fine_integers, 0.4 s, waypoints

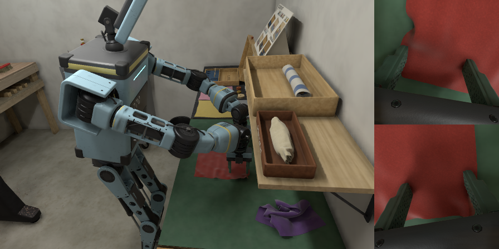R 524 -52 14, 1 0 -100, 100 -3 1, 68. L 538 138 14, 1 -1 -100, -100 6 -1, 72. Base. Camera 463 -976 833, -15 84 -52, 99 13 -8
52389,-5198,1351,22552,21833,80,6794,53824,13838,1357,21525,-22877,149,7226,0,0,0

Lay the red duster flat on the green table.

52325,-5341,2853,22525,21794,103,6804,53773,13912,2819,21585,-22937,120,7211,3,23,0
